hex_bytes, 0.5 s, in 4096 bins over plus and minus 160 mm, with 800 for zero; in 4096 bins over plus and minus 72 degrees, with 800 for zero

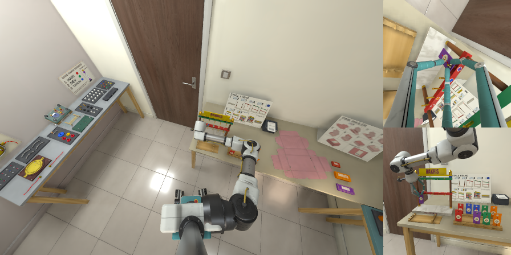R 100 1047 644, 14 87 48, 24 -50 83, 18, tips 0 -15 200, 14 8 200, -13 8 199. Base. Camera 1195, 0 85 53, 100 0 0

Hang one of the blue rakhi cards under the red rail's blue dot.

7FF80480B8008057FFE55800800800800800800800800800800800800
